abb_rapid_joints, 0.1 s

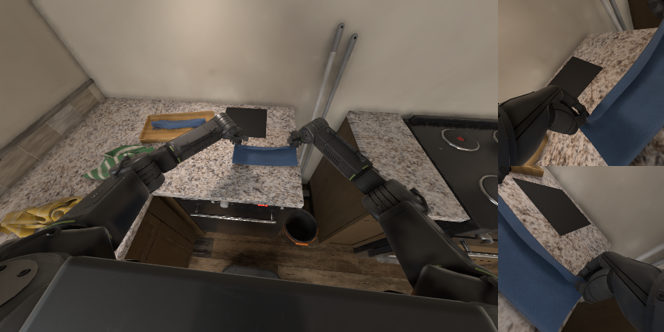R joints 52 24 -56 68 38 -59 26, 651 -141 976, -5 -1 -100, 98 20 -5, 0, tips 14 42 100, 17 51 105, 4 48 104, -11 45 102, -23 47 92. L joints 56 23 -66 69 38 -58 37, 646 110 976, -4 1 -100, -98 17 5, 0, tips 11 -43 101, 20 -47 105, 2 -47 106, -11 -41 102, -23 -42 91. Torso joints 882. Base. Head 6 54. Camera 128 7 1542, 58 6 -81, 10 -100 0
T_ROB_R: MoveAbsJ [51.8,23.9,-55.7,68.1,38.2,-58.9,25.5], vmax, fine, tool0;
T_ROB_R: g_MoveTo 0.0;
T_ROB_R: Set_thumb [14.3,42.4,99.7];
T_ROB_R: Set_index [17.2,51.4,104.8];
T_ROB_R: Set_middle [3.7,47.6,104.2];
T_ROB_R: Set_ring [-10.9,45.0,102.5];
T_ROB_R: Set_little [-23.0,46.7,91.8];
T_ROB_L: MoveAbsJ [56.1,23.1,-65.8,69.4,37.8,-58.3,36.8], vmax, fine, tool0;
T_ROB_L: g_MoveTo 0.0;
T_ROB_L: Set_thumb [11.5,-42.8,100.9];
T_ROB_L: Set_index [19.6,-47.1,105.5];
T_ROB_L: Set_middle [1.5,-47.0,105.9];
T_ROB_L: Set_ring [-10.6,-40.5,102.4];
T_ROB_L: Set_little [-22.9,-41.8,91.4];
Set_torso [881.9];
Set_base [0.0,0.0,0.0];
Set_head [5.7,54.3];

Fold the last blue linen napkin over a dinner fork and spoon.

T_ROB_R: MoveAbsJ [53.2,20.6,-55.9,59.7,40.3,-55.3,20.6], vmax, fine, tool0;
T_ROB_R: Set_thumb [17.2,62.8,86.6];
T_ROB_R: Set_index [16.5,32.6,96.9];
T_ROB_R: Set_middle [3.8,41.3,100.7];
T_ROB_R: Set_ring [-10.9,44.9,102.5];
T_ROB_R: Set_little [-22.9,46.7,91.8];
T_ROB_L: MoveAbsJ [56.9,19.8,-65.9,61.3,40.5,-55.0,31.8], vmax, fine, tool0;
T_ROB_L: Set_thumb [17.0,-66.5,85.5];
T_ROB_L: Set_index [16.1,-27.6,96.1];
T_ROB_L: Set_middle [3.6,-36.4,100.2];
T_ROB_L: Set_ring [-10.6,-40.9,102.4];
T_ROB_L: Set_little [-22.8,-41.8,91.4];
Set_base [-0.1,0.0,0.0];
